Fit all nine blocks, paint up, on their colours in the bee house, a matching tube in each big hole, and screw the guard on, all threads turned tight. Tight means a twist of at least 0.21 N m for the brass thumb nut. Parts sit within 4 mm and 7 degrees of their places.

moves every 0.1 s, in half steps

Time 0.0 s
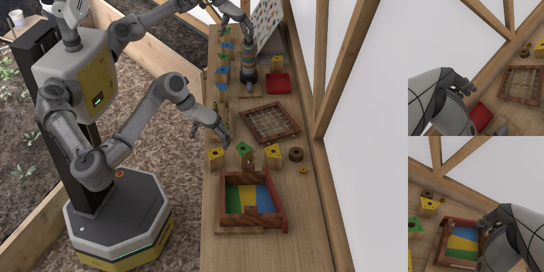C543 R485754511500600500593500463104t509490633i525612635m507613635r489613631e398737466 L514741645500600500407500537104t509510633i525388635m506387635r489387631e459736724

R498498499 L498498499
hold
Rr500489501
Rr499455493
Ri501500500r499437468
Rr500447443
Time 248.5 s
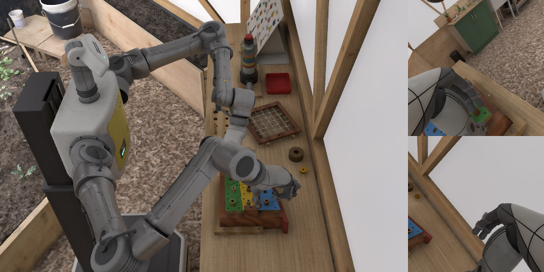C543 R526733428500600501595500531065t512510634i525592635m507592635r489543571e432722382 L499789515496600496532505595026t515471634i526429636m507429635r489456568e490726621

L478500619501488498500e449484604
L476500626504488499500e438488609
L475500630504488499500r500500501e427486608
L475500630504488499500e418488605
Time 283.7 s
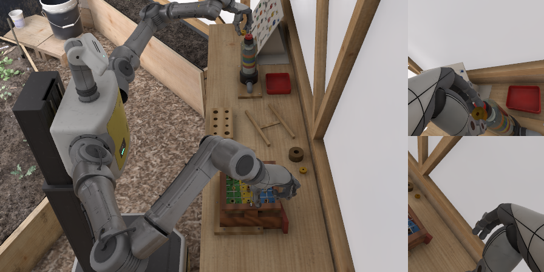C543 R526733429500600500595500531065t512510634i525592635m507592635r489543571e432721382 L523744660500600501422501437019t516467634i526432635m507431635r489454560e430732679

L493488365496538501500t499488497e545498483
L493488365496538501500t499488497e552498479
L493488365498538501500t499487497e554488476
L492490363498536501500t499487496e563496472
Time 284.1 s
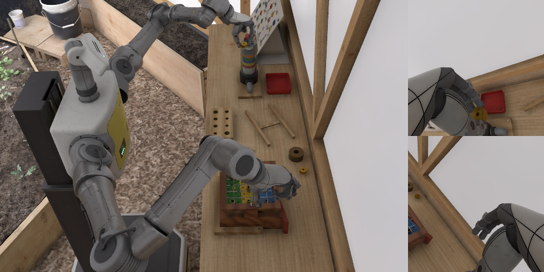C543 R526733429500600500595500531065t512510634i525592635m507592635r489543571e432721382 L522742630500600502407501462019t516467634i526432635m507431635r489454560e439730675

L492490363496536501500t499487496e565490467
L493492365496538501500t499487496e566488462
L493492365498538501500t499487496
L490496363498538501500t499487496
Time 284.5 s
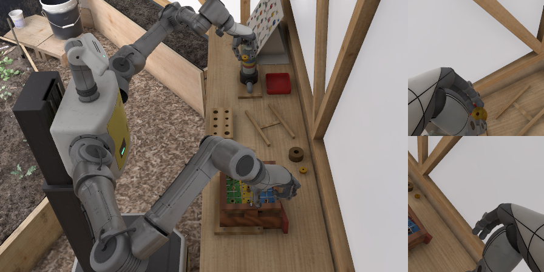C543 R526733428500600500595500531065t512510634i525592635m507592635r489543571e432721382 L521740602500600501401500488019t516467634i526432635m507431635r489454560e453728668

L492498363498536501500t499487496
L493498365498536501500t499487496
L491498365498538501500t499488497
L491500367498538501500t499488497
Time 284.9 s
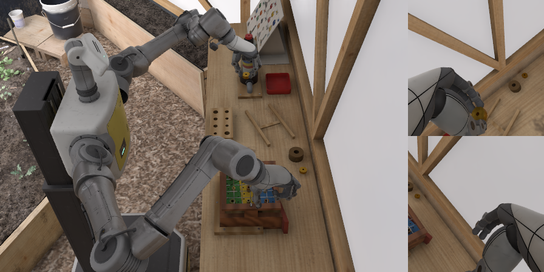C543 R526733428500600500595500531065t512510634i525592635m507592635r489543571e432721382 L519740574500600502401500514019t516467634i526432635m507431635r489454560e470729653

L491502367496536499500t499487497
L491502367496536499500t499487496
L491504367498536501500t498487496
L491502367498536501500t498487496
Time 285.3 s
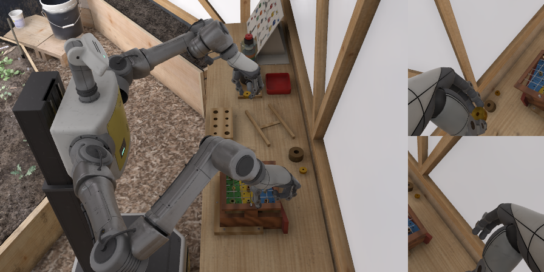C543 R526733428500600500595500531065t512510634i525592635m507592635r489543571e432721382 L518740549500600501407500536019t516467634i526432635m507431635r489454560e484730635

L493502367498536499500t498487496
L494502369498536499500t498487496
L492502369498536501500t498487496
L492502369498536501500t498488496
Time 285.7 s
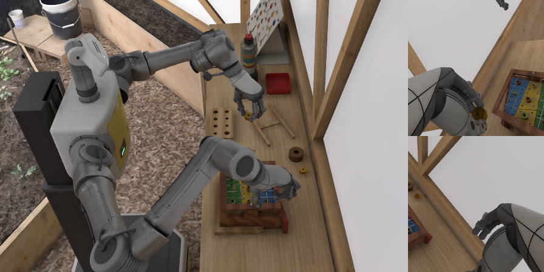C543 R526733428500600500595500531065t512510634i525592635m507592635r489543571e432721382 L517741518500600501421499561019t516467634i526432635m507431635r489454560e493730613

L492502369498536499500t498488497
L492502369496536499500t498487497
L492502369496536499500t498487497
L492502371498536499500t498487496
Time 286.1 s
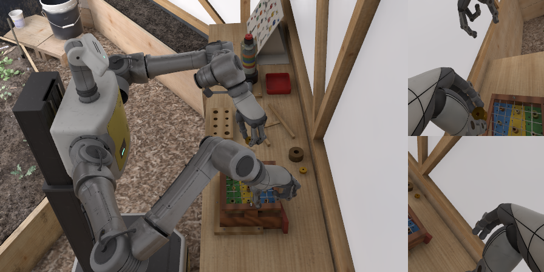C543 R526733428500600500595500531065t512510634i525592635m507592635r489543571e432721382 L516741491500600501439499580019t516467634i526432635m507431635r489454560e497729591

L494506377498534499500t498487496
L494520398498528499500t498487496
L494540423496522499500t498487496
L497562453496514499500t498487496
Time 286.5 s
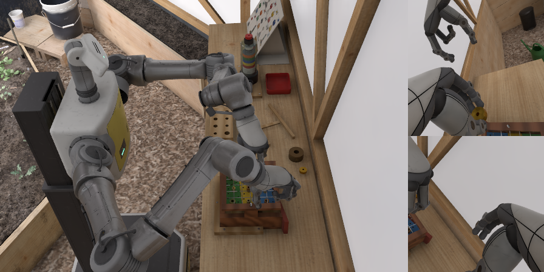C543 R526733428500600500595500531065t512510634i525592635m507592635r489543571e432721382 L515746468500600501457499590019t516467634i526432635m507431635r489454560e496730572

L500576477t498487496
L500578494498502501500t498487496
L498574501t497492498i499502500m500506498
L499570502t497492498
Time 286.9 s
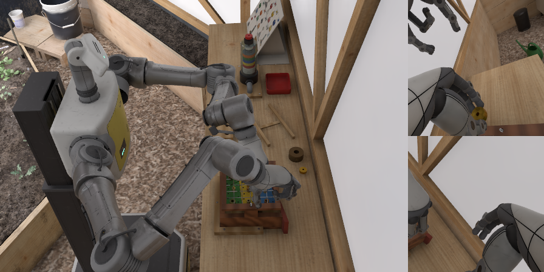C543 R526733428500600500595500531065t512510634i525592635m507592635r489543571e432721382 L515762465500600501460499592020t516467634i526432635m507431635r489454560e496740571

L499568502t497492498i500503499
L499560502t497491498
L497546503t497491498e497528505
L497526503t497491497e499510504
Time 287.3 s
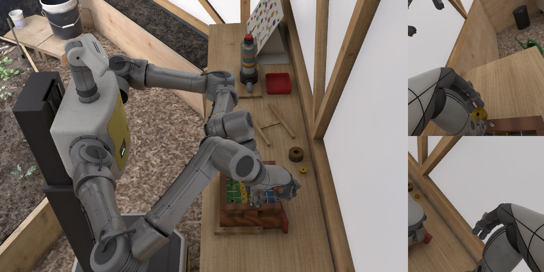C543 R526733428500600500595500531065t512510634i525592635m507592635r489543571e432721382 L515775465500600500460499592020t516468634i526432635m507431635r489454560e495749573

Lt497491497e499504498
Lt497491497
Lt497491498
Lt497491498
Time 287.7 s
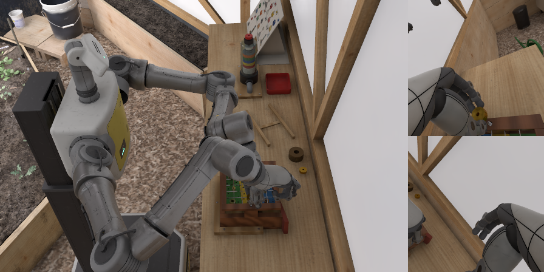C543 R526733428500600500595500531065t512510634i525592635m507592635r489543571e432721382 L515776465500600500460500592020t516468634i526432635m507431635r489454560e495749573

Lt497491498
L499498504t497491497
L498498507t497491497
Lt497491497
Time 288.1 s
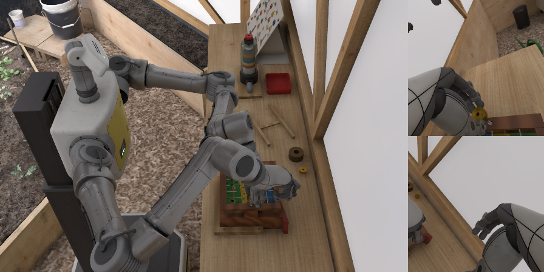C543 R526733428500600500595500531065t512510634i525592635m507592635r489543571e432721382 L515776465500600500460500592020t516468634i526432635m507431635r489454560e495749574

Lt497491498
Lt497491498
Lt497491498
L497506503t497491498
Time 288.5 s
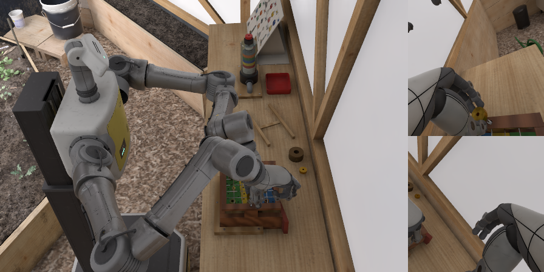C543 R526733428500600500595500531065t512510634i525592635m507592635r489543571e432721382 L515776466500600500460500592020t516468634i526432635m507431635r489454560e495749574

L497520505t497491498
L495528505t497491497
L497522503t497491497i499502499
L497514503t497491497
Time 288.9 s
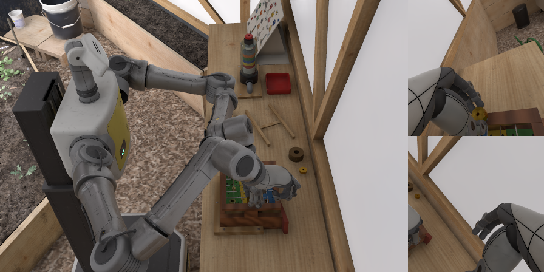C543 R526733428500600500595500531065t512510634i525592635m507592635r489543571e432721382 L515781466500600500460500592020t516468634i526432635m507431635r489454560e495752575

L497510503t497491498
L497510503t497491498
L498510501t496491498
L498508501t496491498
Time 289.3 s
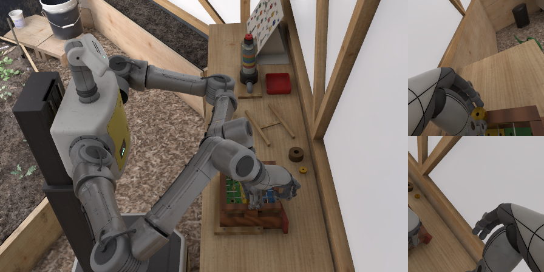C543 R526733428500600500595500531065t512510634i525592635m507592635r489543571e432721382 L515783466500600500460500592020t516468634i526432635m507431635r489454560e494754575

L497504503t496491498
Lt497490497
Lt497489496i500503499m500507497
Lt497488496i499504499m500508497
Lt498494499i500502500m500504499
Lt500500501i500499500m500500501
L497498503t500501500m500499500
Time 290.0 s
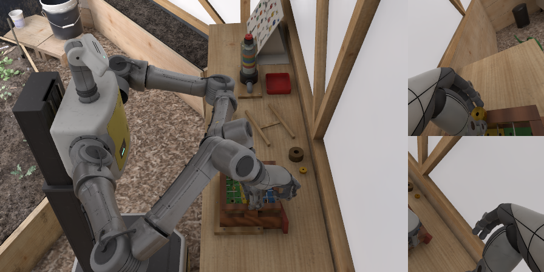C543 R526733428500600500595500531065t512510634i525592635m507592635r489543571e432721382 L515784466500600500460500592022t515469634i526431635m507430636r489454560e494755575

Li500499500
L499484502t500501500i500499500m500499500
L499460502t500501500i500498500m500499500
L505442511499502496500t499505500i500495500m500495500r500500501
L515438525498506494500t499508500i500491501m500492500r500502505
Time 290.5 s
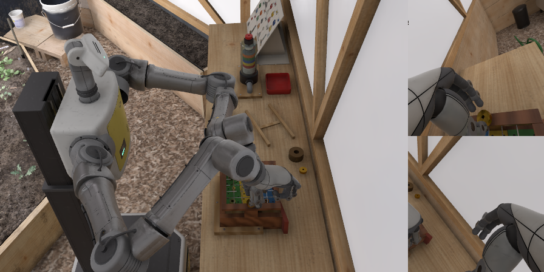C543 R526733428500600500595500531065t512510634i525592635m507592635r489543571e432721382 L515777467501600500461500592026t515470634i526428635m507427636r489454560e495751575

L534456544500510492500t499508500r500501506
L551484562501512489500r500501506
L567510581501516487500r500501506
L576526593502518485500
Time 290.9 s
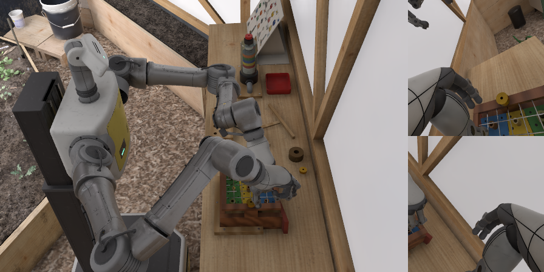C543 R526733428500600500595500531065t512510634i525592635m507592635r489543571e432721382 L525773478508600500469503595041t514478634i526421636m507421636r489456568e496748585

L581534600501520483500r500501503
L580540598503520480500
L579544596503520480500r500500501e490514567
L577548594503520482500
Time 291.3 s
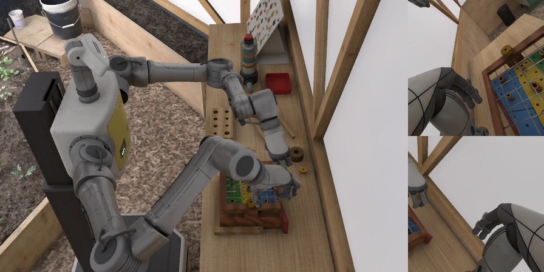C543 R526733428500600500595500531065t512510634i525592635m507592635r489543571e432721382 L543782498521598499484504599041t514478634i526421636m507421636r489457571e494752601

L578552596505518482500
L577558594505518482500
L570556586506516484500
L561552576504514486500
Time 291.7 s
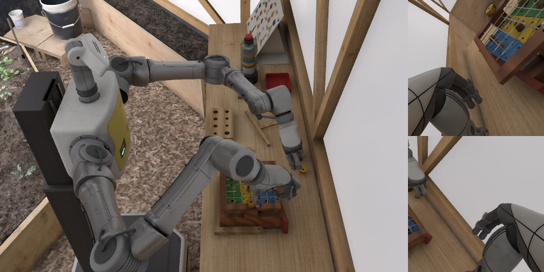C543 R526733428500600500595500531065t512510634i525592635m507592635r489543571e432721382 L560793517532595499497502600041t514478634i526421636m507421636r489456571e492756611

L546546558505510488500
L524544535504506493500
L508532514
L502516506
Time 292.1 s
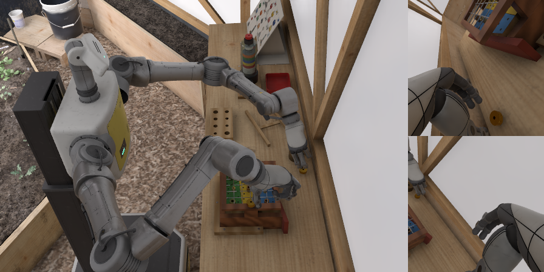C543 R526733428500600500595500531065t512510634i525592635m507592635r489543571e432721382 L567802525537593499503500600041t514478634i526421636m507421636r489456571e490760613

hold
hold
L496496501
L498506501
L503520497
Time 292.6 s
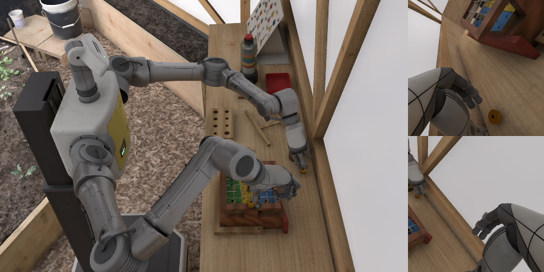C543 R526733428500600500595500531065t512510634i525592635m507592635r489543571e432721382 L567803526538593499503500600041t514478634i526421636m507421636r489456571e490760613

L505534495
L503536495
L499534498
L498528501499502498500
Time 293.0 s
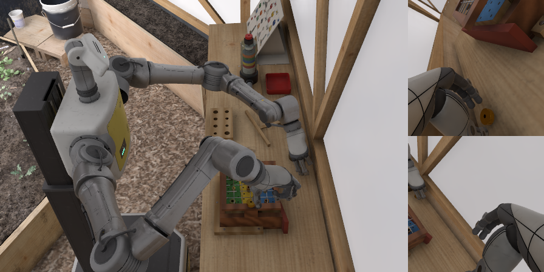C543 R526733428500600500595500531065t512510634i525592635m507592635r489543571e432721382 L568810524537593499503500600041t514478634i526421636m507421636r489456571e490764611

L499518502
L499508502
hold
hold
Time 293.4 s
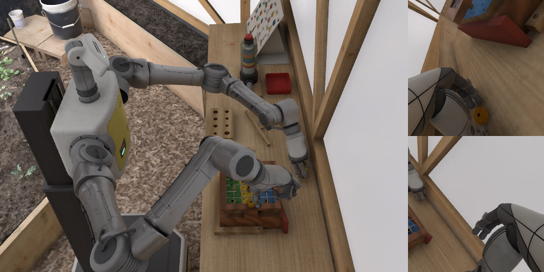C543 R526733428500600500595500531065t512510634i525592635m507592635r489543571e432721382 L568814524538593499503500600041t514478634i526421636m507421636r489456571e489766610

L496496501
Lt501496500i500505500m500505500
Lt501493500i500508499m500508499
Lt502490500i500508499m500511499
Lt502491500i500506500m500506500
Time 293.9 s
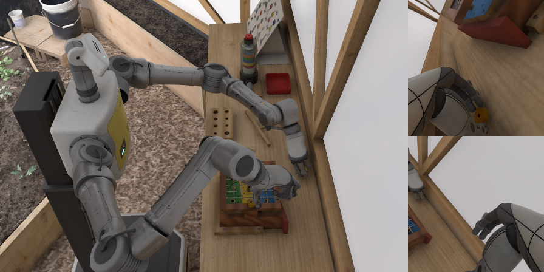C543 R526733428500600500595500531065t512510634i525592635m507592635r489543571e432721382 L568814524538593499503500600025t515470634i526429635m507430635r489456571e489766611

Lt501496500i500504500m500505500
Lt500502500i500504500m499500500
Lt500496499i499501500m500503499
Lt501489497i499502499m500505498r500500497
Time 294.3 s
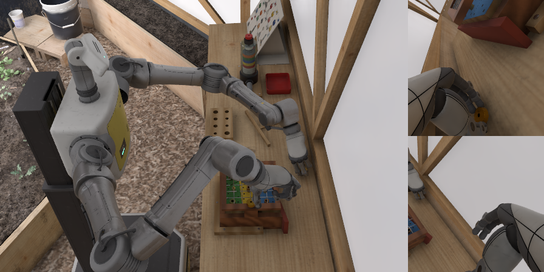C543 R526733428500600500595500531065t512510634i525592635m507592635r489543571e432721382 L568814524538593499503500600022t515470634i526431636m507432635r489456571e489766611

Lt501489497
Lt501490498i499504499m500505499r500500497
L498486501498498501500t500491498i499505499m500506498r500500497
L496464501t500491498i499506499r500500497
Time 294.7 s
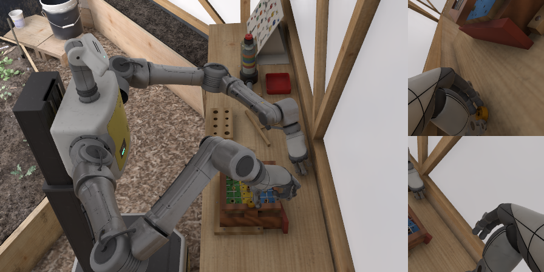C543 R526733428500600500595500531065t512510634i525592635m507592635r489543571e432721382 L568812524538593499503500600019t516467634i526430636m507434635r489456567e489765611

L487446499499490502500t500491498i499507498r500500497
L474442495497476505500t500491498r500499497
L458440491496462509500t500491497r500499497
L444432487493448512500t501489497i499507498r500499497
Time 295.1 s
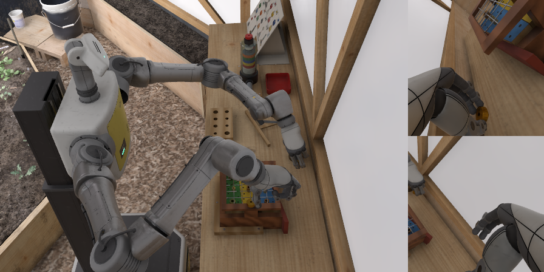C543 R526733428500600500595500531065t512510634i525592635m507592635r489543571e432721382 L563802523534594503487502599019t516467634i526431635m507434635r489455563e489762614

L435426483495438512500t501487497m499505498
L429426479495432512500t501487497i499508498m499506498r500499498
L427426477496428509500t501487497
L427430479500426508500t500487497r500498499
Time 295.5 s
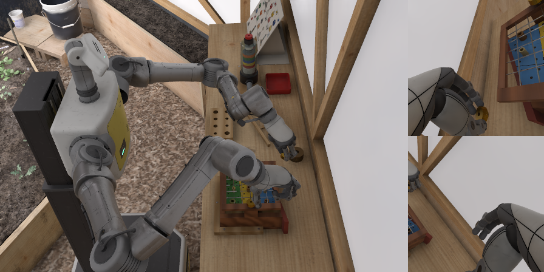C543 R526733428500600500595500531065t512510634i525592635m507592635r489543571e432721382 L547785519521597514438502578018t516467634i526431636m506434635r489454561e490761613

L427434479504426505500t500488496
L426440480505426505500t500488497e523464421
L425446478509426504500t500489497m500505498e524440416
L425450478511428501500t500489497i499507498e523414412
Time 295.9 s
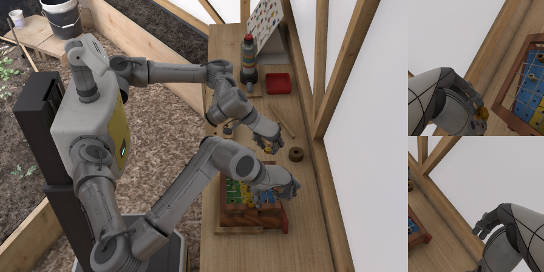C543 R526733428500600500595500531065t512510634i525592635m507592635r489543571e432721382 L532773515508596525407498536018t516467634i526431636m506434635r489453560e495753598

L427456479514432498500t500489497m500504498e518386416
Re507504502 L434464481514438498500t500490497e508346425
L447480488514448498500t500490497e496350437
L460500493512460499500t500490497e490396443
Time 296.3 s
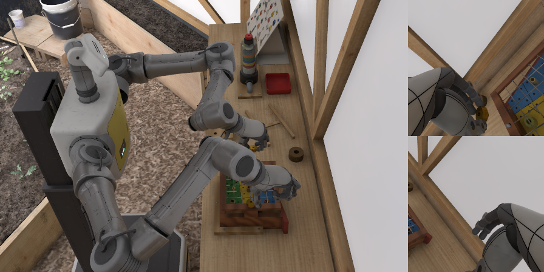C543 R526733428500600500595500531065t512510634i525592635m507592635r489543571e432721382 L519768512498594535400500496018t516467634i526431636m506434635r489453560e497726584

L474524497508474500500t500488497i499508498m500505498e490444459
L487538499502486499500t500488497e493468477
L494534502500494500500t500487497e497484488
Lt500488497e498492494
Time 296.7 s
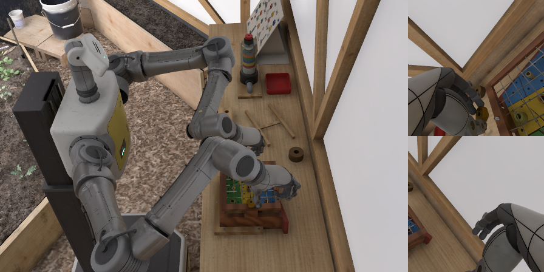C543 R526733428500600500595500531065t512510634i525592635m507592635r489543571e432721382 L517775511495593537401501486018t516467634i527431636m506434635r489453560e495717578

Lt500488497
L496498501t499493498i498505498m500503499
Lt499494498m500502499
L497506503t499495498r500501501e500500500
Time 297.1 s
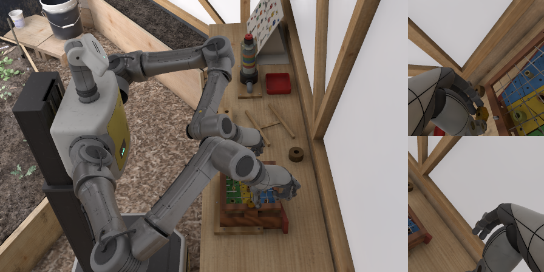C543 R526733428500600500595500531065t512510634i525592635m507592635r489543571e432721382 L517775511495593537401500486019t516467634i526431635m506434635r489453560e495717578

L496520507t499493498e498488499
L496528507t499491498i499506499m500503499e496486495
L497524505t499490498e497486497
L497518503t499491498r500500499e498490492
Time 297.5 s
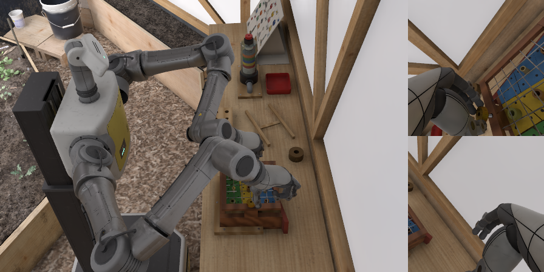C543 R526733428500600500595500531065t512510634i525592635m507592635r489543571e432722382 L516780512495593537401500486019t516467634i526430636m506434635r489454561e494714578

L497512503t499491498i499507498e498492492
L497512503t499492498e496488495
L497516503t499491498e497494490
L496518501t499489497i499508498m500505499e498496492
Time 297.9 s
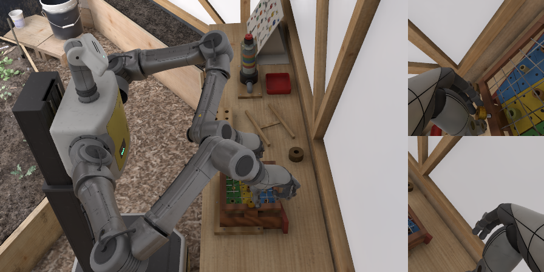C543 R526733428500600500595500531065t512510634i525592635m507592635r489543571e432721382 L517782512496593537401501486019t516467634i526430636m506433635r489454560e494711577

Lt499488496i499509497m500506498
Lt499488496
Lt499488497
Lt499488497
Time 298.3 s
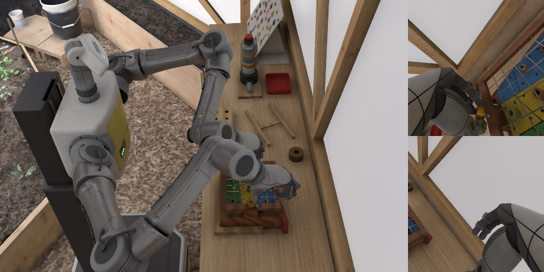C543 R526733428500600500595500531065t512510634i525592635m507592635r489543571e432722382 L517782512496593537401501486018t516467634i526430635m506433635r489454560e493710576

L494506500t498488497
L494500500t498488497e496488495
L496496501t498488497e494480493
L499494502t498488497e495480495
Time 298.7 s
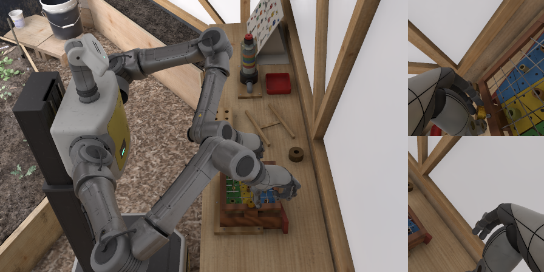C543 R526733428500600500595500531065t512510634i525592635m507592635r489543571e432722382 L517782512495593537401501486018t516467634i526430635m506434635r489454560e492707576

L499496504t498488496e497490497
L499502504t498488496m500504498e499498498
L499508504t498487496
L499512502t498488497
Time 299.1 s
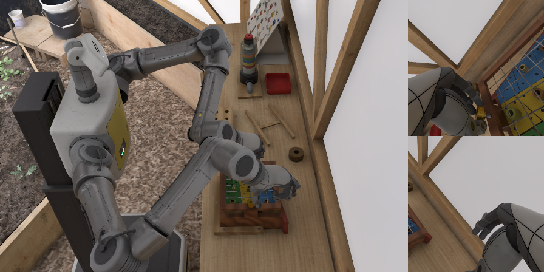C543 R525733428500600500595500531065t512510634i525592635m507592635r489543571e432721382 L517782513495593537401501486018t516467634i526431635m506434634r489454560e492706576

L497514503t498488497
Lt498488497
Lt498488497
Lt497491497m501504499
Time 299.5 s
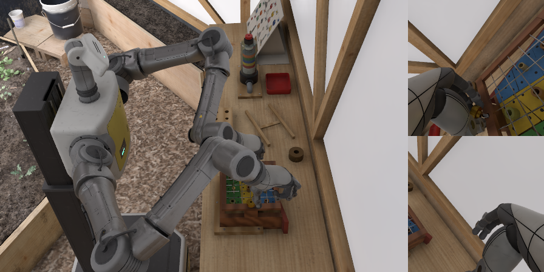C543 R526734428500600500595500531065t512510634i525592635m507592635r489543571e432721382 L517784513495593537401500486011t517462633i525435634m506434634r489454560e492707576

Lt497491497
Lt498498499i500500501m500502499
Lt500502501i501496501m499499500
Lt499503501
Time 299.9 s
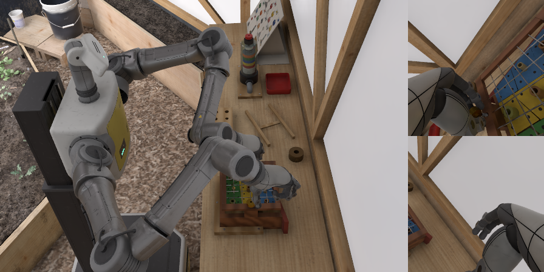C543 R526733428500600500595500531065t512510634i525592635m507592635r489543571e432721382 L517784513495593537401500486013t516463633i526434635m506434635r489454560e492707576

Li500496500m500499500
Lt500502500i500497500m500498500
Lt499504500i500496500m500496500r500501502
Lt499508500i500493500m500493500r500501506
